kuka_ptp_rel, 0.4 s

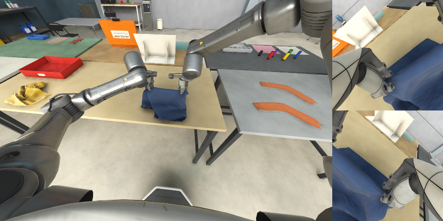R joints 116 35 -122 89 -99 39 -97, 677 -31 162, 0 0 -100, 100 8 0, 4, tips 16 33 135, 26 51 135, 9 54 137, -12 52 131. L joints 53 45 -47 113 40 -87 59, 686 162 162, 0 0 -100, -100 9 0, 3, tips 16 -35 134, 25 -54 136, 8 -56 137, -11 -53 132. Torso joints 716. Base. Head 6 49. Camera 135 9 591, 65 6 -75, 10 -100 0

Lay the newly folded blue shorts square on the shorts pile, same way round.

R: PTP_REL {A1 -2.98, A2 -2.12, A3 -0.94, A4 -5.43, A5 1.22, A6 -2.17, A7 -2.94}
R: GRIP(0.5)
L: PTP_REL {A1 -0.11, A2 -1.95, A3 -1.34, A4 -5.77, A5 -1.58, A6 3.96, A7 -2.11}
L: GRIP(0.0)
